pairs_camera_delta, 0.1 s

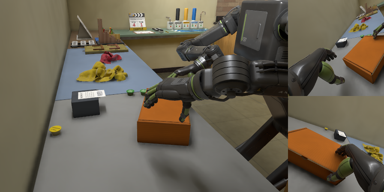R 147 -15 924, -26 96 13, -97 -25 -4, 86, tips 15 -5 124, 21 94 125, 4 98 125, -12 98 122, -28 100 105. L 67 36 600, -14 70 70, 79 50 -34, 77, tips 15 -1 125, 21 -93 125, 4 -93 125, -13 -94 122, -27 -95 107. Base. Camera 454, 0 -91 -41

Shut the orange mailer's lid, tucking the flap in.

R: position x=-3 y=-22 z=-10 rotation rx=-0.1 ry=+0.1 rz=-0.4 grip=-20 thumb thumb_x=+0 thumb_y=+12 thumb_z=+0 index index_x=+0 index_y=-12 index_z=+0 middle middle_x=+0 middle_y=-12 middle_z=+0 ring ring_x=+0 ring_y=-11 ring_z=+0 little little_x=+0 little_y=-6 little_z=+3 | L: position x=+0 y=+0 z=+0 grip=+1 thumb thumb_x=+0 thumb_y=+0 thumb_z=+0 index index_x=+0 index_y=+0 index_z=+0 middle middle_x=+0 middle_y=+1 middle_z=+0 ring ring_x=+0 ring_y=+0 ring_z=+0 | base forward=+0 left=+0 turn_left=+0.0
